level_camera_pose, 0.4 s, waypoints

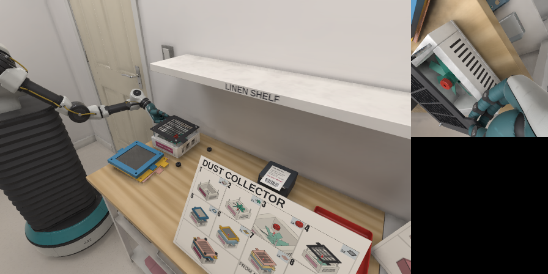R -221 532 1005, 91 -12 -39, 6 99 -15, 0, tips 15 40 123, 23 55 125, 6 53 124, -10 43 56, -22 42 51. Base. Camera 647, -1 55 83, 100 1 0
R445633501591488461506599485000t500500500i500500500m500500500r500500500l500500500 B500500500

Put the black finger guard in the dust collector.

R445633501592490461505599486000t499517493i499492497m500497499l501499501
